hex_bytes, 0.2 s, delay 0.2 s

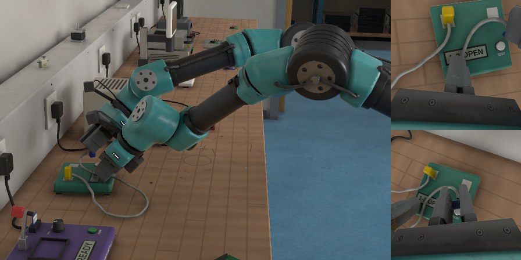R -236 535 1422, -67 65 -36, -47 0 88, 15. L -193 571 1338, -62 76 21, 32 0 95, 0. Camera 623, 1 33 94, 100 -3 0

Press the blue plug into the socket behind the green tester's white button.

8258268607E080681EFE0800800800800800800FF0
